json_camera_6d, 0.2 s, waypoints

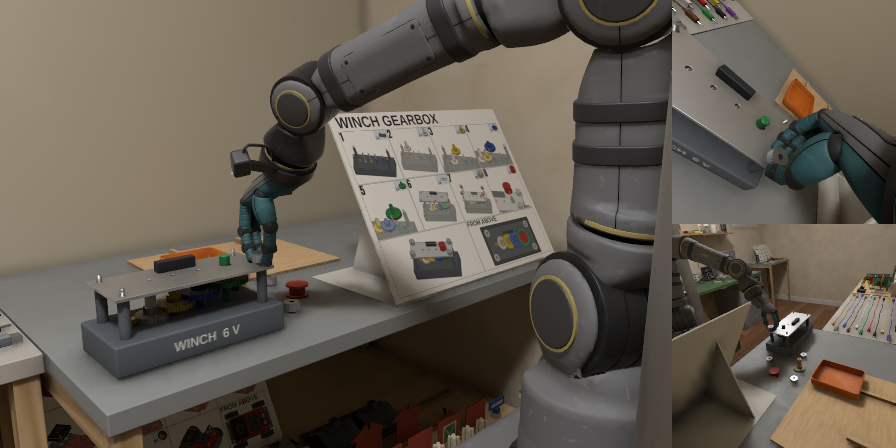R -91 38 752, 2 98 19, -52 -15 84, 15, tips 13 27 104, 21 54 105, 6 54 105. Base. Camera 290, -1 -98 -20
{"arm": {"position": [-0.091, 0.038, 0.752], "rotation": [-0.853, 0.112, -0.509, -0.521, -0.151, 0.840], "gripper": 0.015, "thumb": [0.013, 0.027, 0.104], "index": [0.021, 0.054, 0.105], "middle": [0.006, 0.054, 0.105]}, "base": [0.000, 0.000, 0.000]}

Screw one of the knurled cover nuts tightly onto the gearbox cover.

{"arm": {"position": [-0.092, 0.038, 0.752], "rotation": [-0.907, -0.082, 0.413, 0.421, -0.185, 0.888], "gripper": 0.001, "thumb": [0.015, 0.041, 0.099], "index": [0.019, 0.045, 0.102], "middle": [0.005, 0.045, 0.102]}, "base": [0.000, 0.000, 0.001]}
